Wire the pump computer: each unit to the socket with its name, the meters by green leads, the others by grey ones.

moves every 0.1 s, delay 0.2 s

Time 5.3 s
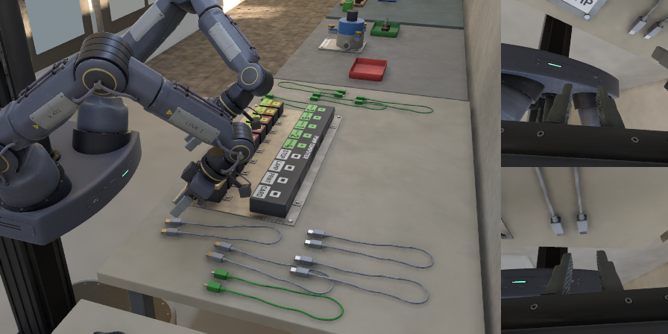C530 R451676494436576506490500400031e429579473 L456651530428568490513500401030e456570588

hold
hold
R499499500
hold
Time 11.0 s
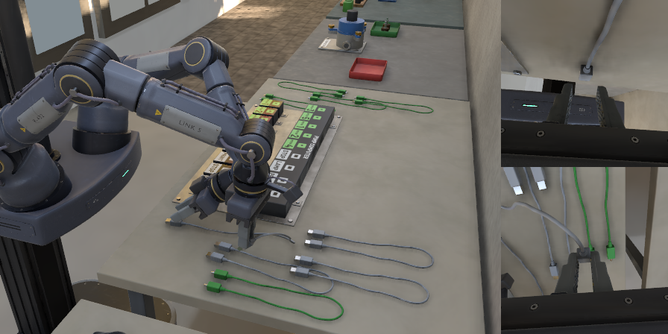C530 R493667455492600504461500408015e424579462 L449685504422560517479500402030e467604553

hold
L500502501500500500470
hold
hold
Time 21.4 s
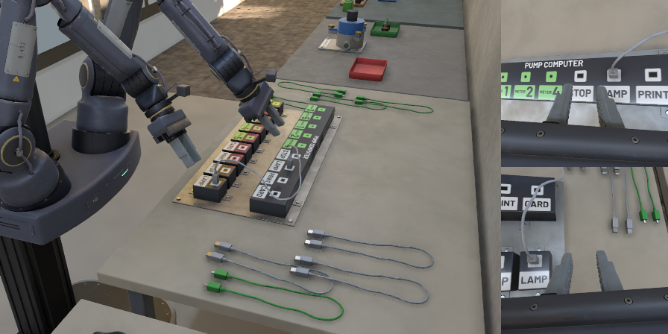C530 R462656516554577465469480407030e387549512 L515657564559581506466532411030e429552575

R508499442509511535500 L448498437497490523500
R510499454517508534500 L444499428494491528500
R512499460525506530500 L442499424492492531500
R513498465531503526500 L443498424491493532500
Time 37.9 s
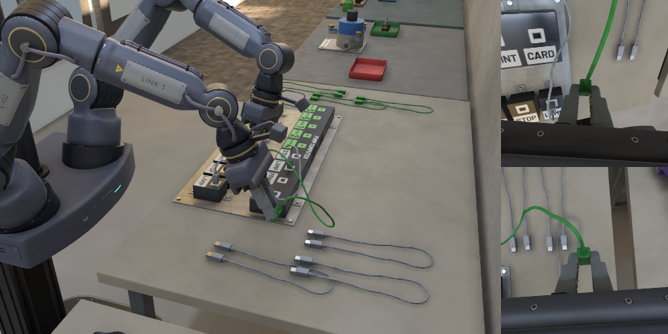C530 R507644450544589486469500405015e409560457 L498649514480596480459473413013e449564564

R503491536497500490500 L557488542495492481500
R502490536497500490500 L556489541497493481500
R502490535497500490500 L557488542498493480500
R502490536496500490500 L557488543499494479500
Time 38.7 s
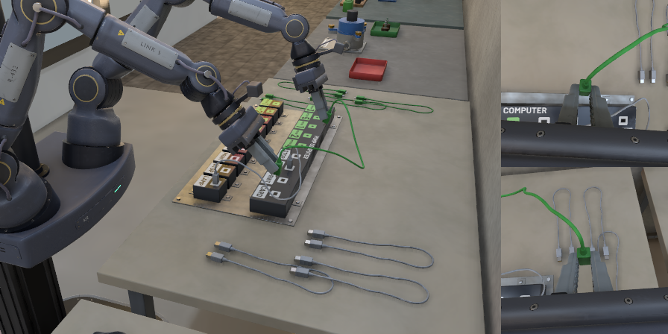C530 R509637480567571478469500405015e403555485 L546640549537589472464486408013e449566580

R500495516499500495500 L539491529504496485500
R499496510499500497500 L526493519502498490500
L512496508501499495500
hold
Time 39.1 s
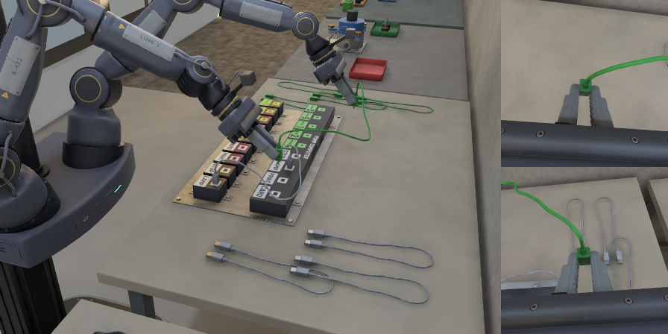C530 R510634489572565476468500405015e399557498 L564636564558579479468499405013e454571583

R499499499
hold
hold
hold
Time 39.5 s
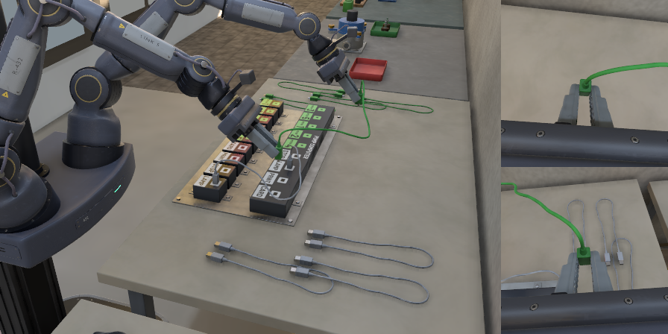C530 R510634490573564476469500405015e399557500 L566635566560577480469500405013e455572584

R498499498
R498500497 L498499497
R498500497
hold
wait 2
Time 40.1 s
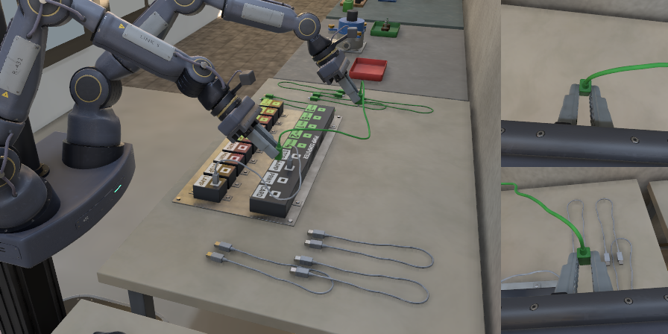C530 R510634489573564476469500405015e399557499 L566635565560577480469500405013e455572583

B499502500
R499499499 B496508500
B490517499
B485527498
B480536498
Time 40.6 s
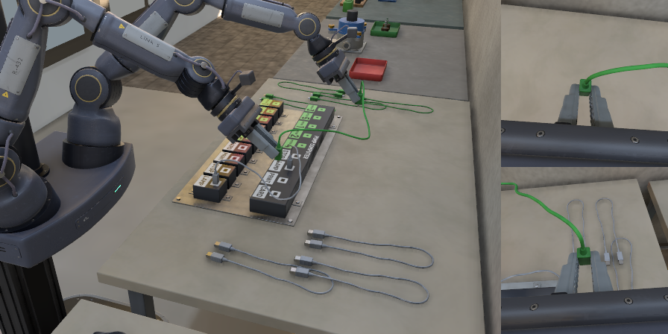C530 R510634490573564476469500405015e399557501 L566635566560577480469500405013e454572585

B476544498
R499499501 B473549498
B470554498
B468558498
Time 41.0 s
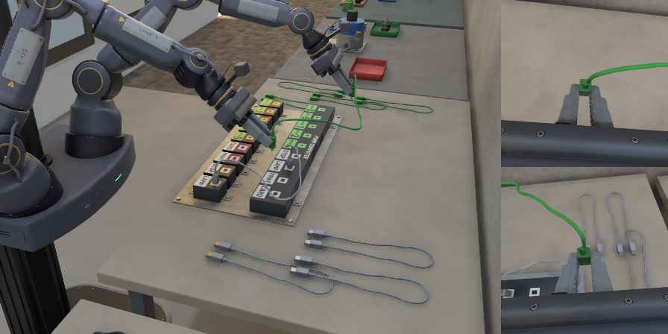C530 R506634505573564476468500405015e396557516 L563635581560577480468500405013e451572600

B466562497
B466562497
B466562497
B467560498
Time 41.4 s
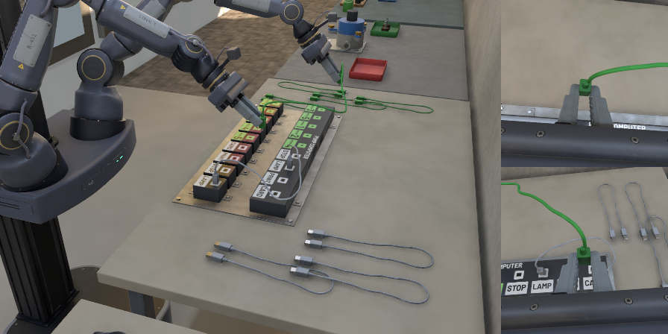C530 R501634531573564475468500405015e391557542 L559635606560577479467500405013e447572626

B469557498
B472552498
B476544498
B479538498
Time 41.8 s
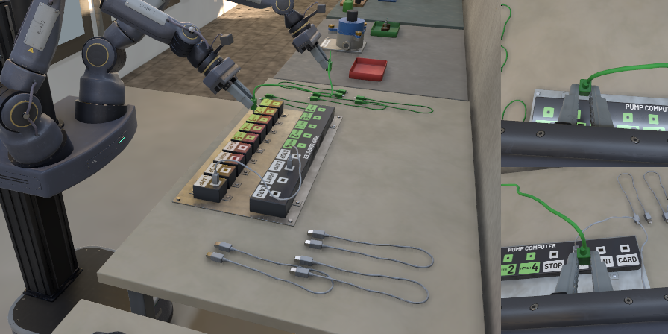C530 R496634558572564474467500406015e386557570 L554635633560577479467500406013e443572653

B484530498
B489521499
B494511500
hold
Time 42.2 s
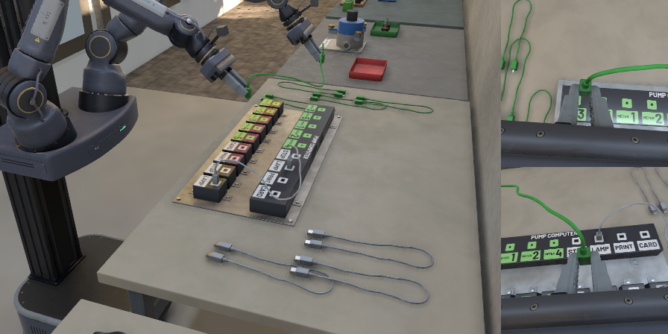C530 R493634576572564474466500406015e383557588 L551635650560577478466500406013e440572671

hold
hold
hold
hold
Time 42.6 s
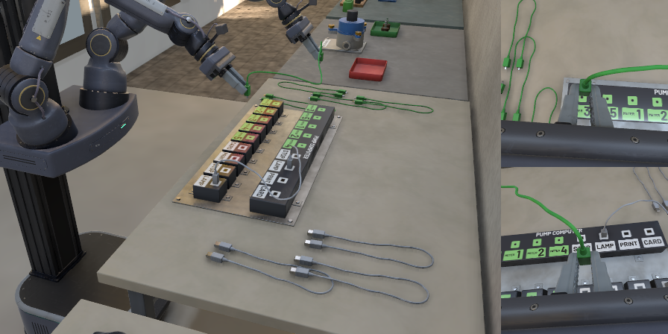C530 R493634578572564474466500406015e382557591 L551635653560577479466500406013e440572674

hold
hold
hold
R499503503 L495505496
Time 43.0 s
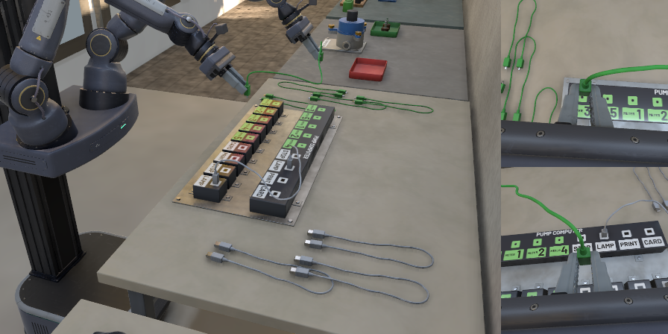C530 R492634579572564474466500406015e382557592 L551635653560577478466500406013e440572674

R499509507 L491513491
R500517514 L485526483
R501525520 L480536477500499499500
R502531526500499499500 L478545474
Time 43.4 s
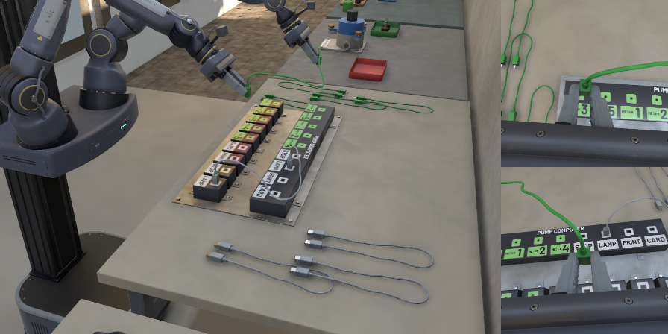C530 R493637580572564474466500406015e383558593 L549639651560577478466500406013e439571674

R502535527 L480547476
R502538526 L487549480499500500500
R501539522 L494547485
R500539518 L502539489
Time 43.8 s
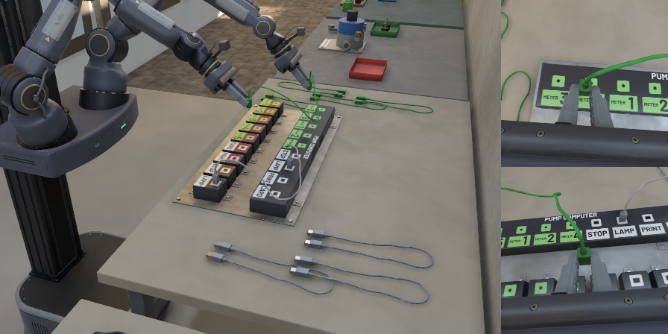C530 R494648590573564474467500406015e386567606 L542656642561577479467500406013e440571669

R500537512 L509526491
R499532507 L514513492
R499525504500499499500 L516504493
R499515501 L513499494
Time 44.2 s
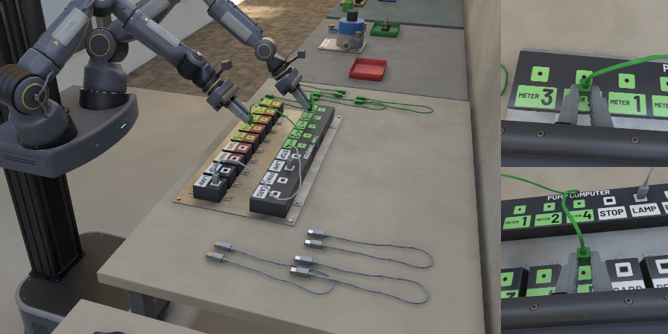C530 R494665597573564474467500406015e389580618 L543672637561577478467499406013e447579666

R499508500 L508499496
R499503500 L504498498500500499500
hold
hold
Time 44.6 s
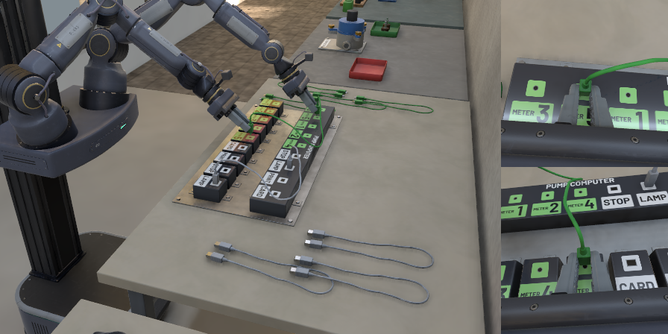C530 R495673599573563475467500405015e390587623 L549674634561576478467499406013e450584664

L498498499
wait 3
L499500500
R498502500 L499501501
R498504500 L499503501
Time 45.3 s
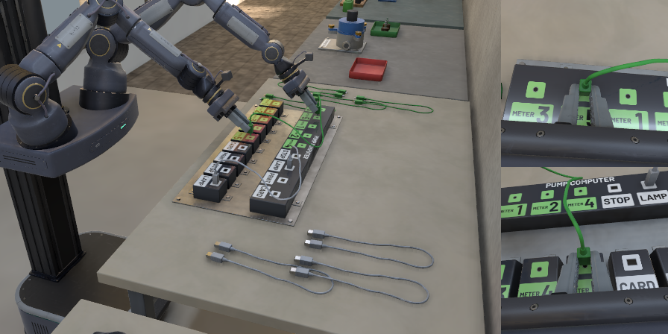C530 R495673599573563475467500405015e390587623 L549674634561576478467500406013e450584664

R498505500 L499504500
R499505500 L499505499
R499505500 L499504500
R499506499 L499505500
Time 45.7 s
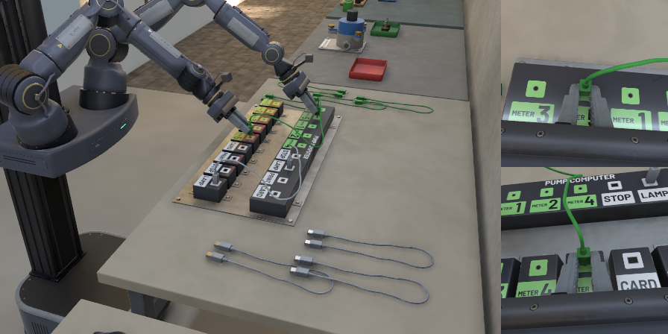C530 R494675599573563475467500405015e391589624 L549675635561576478467500406013e451585664

R499507499500500501500 L499507500
R499509499 L499508500
R499510499 L499510500
R499512499 L499511500
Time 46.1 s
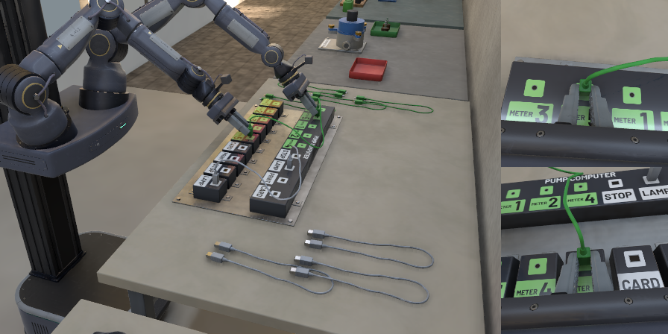C530 R494676599574563475467500405015e391591626 L549676635562576478467500406013e451586664

R499514499 L499513500
R499516499 L499512500
R499514499 L499514500
R499517499 L499517500
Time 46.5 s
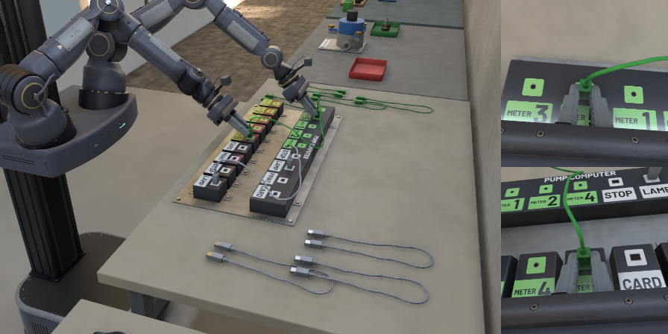C530 R494677599574562474467500405015e391593627 L549678635562575478467500406013e452587664

R499519499 L499519500
R501501499500500501500 L501501499500500500500
R500501499 L500502500501500502500
R500501499501500502500
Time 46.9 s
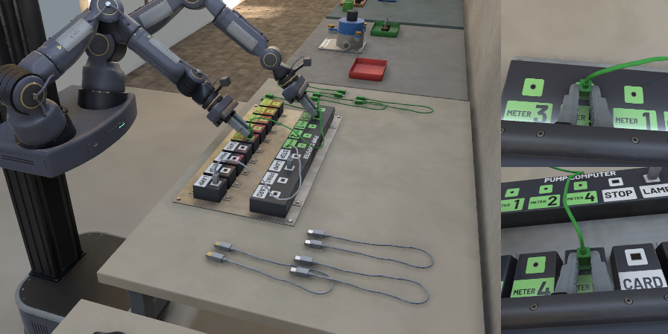C530 R494677599575561474467500406015e390595628 L549678635563574478467500406013e452588665

hold
hold
hold
R499499499 L499499499500500500500
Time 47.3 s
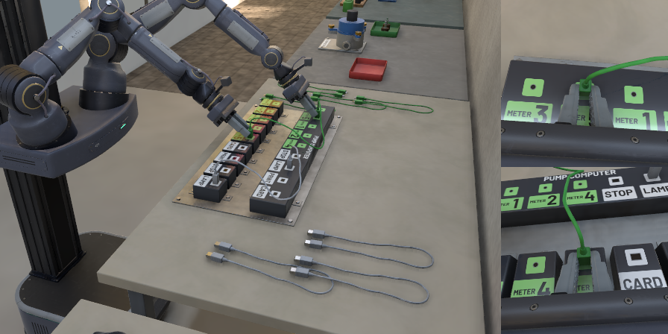C530 R494677599574562474467500406015e391593627 L549678635562575478467500406013e452587664

hold
hold
hold
R499499500500500500515 L499499500500500500517
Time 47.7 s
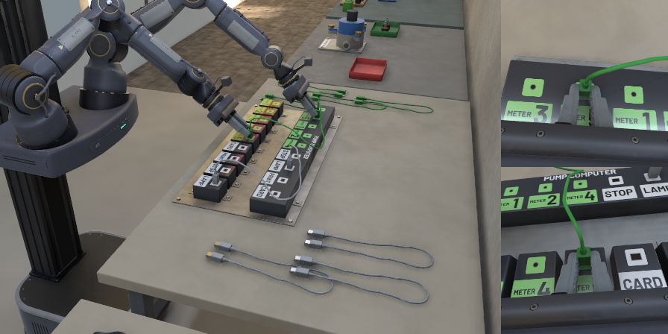C530 R494677599574562475467500405015e391592627 L549678635562575478467500406013e452587664

hold
hold
hold
hold
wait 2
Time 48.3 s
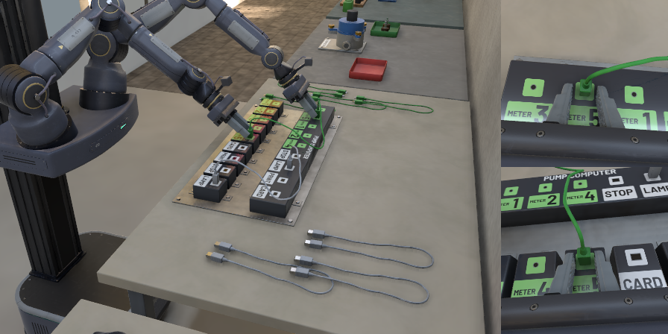C530 R494677599574563474467500406025e391592626 L549678635562575478467500406030e452587664

R496498500 L495495500500499501500
R491494501500500501500 L490489502
R486484503501502502500 L485474504499499502500
R481472504502504503500 L481458505498497504500
R480462503503507504500 L475451500496497508500
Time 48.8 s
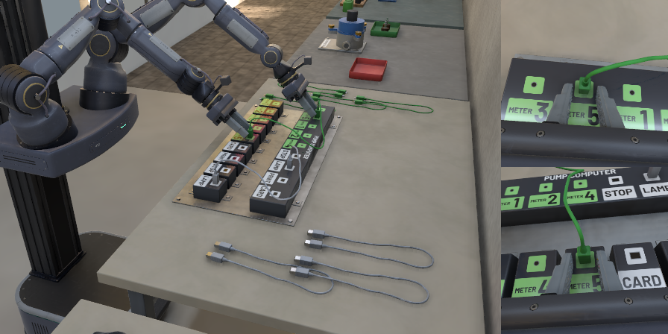C530 R494677599574563474467500405030e389591627 L548677635561576478467499405030e450585664

R480457500505509507500 L467456493495497512500
R477464492507511512500 L457473485496498517500
R470473483508513518500 L445486477497500521500
R460485475509513523500 L437495473498501523500
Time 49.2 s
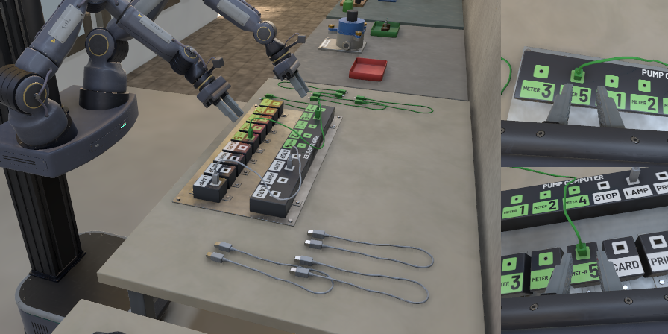C530 R486663601567568471459501409030e384574617 L538659635554581476472491405030e441572666

R453494471510512527500 L435498473500502523500
R450499469512511529500 L435499473501503523500
R450500470515509529500 L435499473503504523500
R452499472517508529500 L435498474504504523500
